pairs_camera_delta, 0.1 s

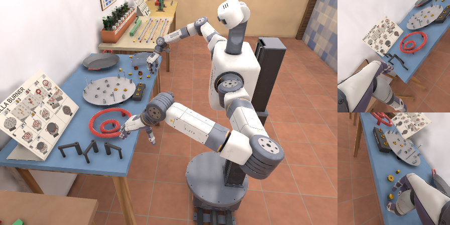R -121 -323 1670, 1 78 63, -78 40 -48, 19, tips 15 23 124, 15 71 125, 6 43 74, -10 41 66, -21 39 60. L -111 97 832, 0 78 63, 90 27 -34, 96, tips 15 12 123, 21 -106 124, 4 -106 125, -13 -107 122, -28 -104 102. Base. Camera 819, -1 -78 -63

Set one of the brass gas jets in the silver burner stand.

R: position x=+0 y=+5 z=+4 rotation rx=+0.1 ry=-0.1 rz=+0.1 grip=-1 thumb thumb_x=+0 thumb_y=+0 thumb_z=+0 index index_x=+0 index_y=+0 index_z=+0 middle middle_x=+0 middle_y=+0 middle_z=+0 little little_x=+0 little_y=+0 little_z=+0 | L: position x=+0 y=+0 z=+0
